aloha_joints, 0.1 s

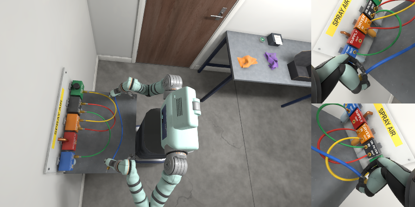R joints 16 13 -2 141 72 -145 55, 383 -216 187, 10 -14 -98, 94 33 5, 1, tips 14 28 91, 16 46 92, 6 38 52. L joints 22 57 -22 142 71 -108 71, 381 225 181, 10 14 -99, -94 34 -5, 2, tips 13 -28 90, 16 -46 92, 6 -38 53. Torso joints 331. Base. Camera 335 251 1391, -18 -33 -93, -98 1 19
[0.392, 0.987, -0.379, 2.474, 1.244, -1.890, 1.234, 0.02, 0.013, -0.028, 0.090, 0.016, -0.046, 0.092, 0.006, -0.038, 0.053, 0.286, 0.229, -0.033, 2.465, 1.250, -2.539, 0.956, 0.02, 0.014, 0.028, 0.091, 0.016, 0.046, 0.092, 0.006, 0.038, 0.052, 0.331, 0.000, 0.000, 0.000]

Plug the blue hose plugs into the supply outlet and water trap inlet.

[0.360, 1.004, -0.319, 2.422, 1.299, -1.685, 0.902, 0.00, 0.016, -0.040, 0.084, 0.018, -0.034, 0.085, 0.006, -0.038, 0.053, 0.348, 0.251, -0.165, 2.428, 1.313, -2.472, 0.920, 0.00, 0.016, 0.040, 0.085, 0.018, 0.034, 0.085, 0.006, 0.037, 0.053, 0.331, 0.000, 0.000, 0.000]
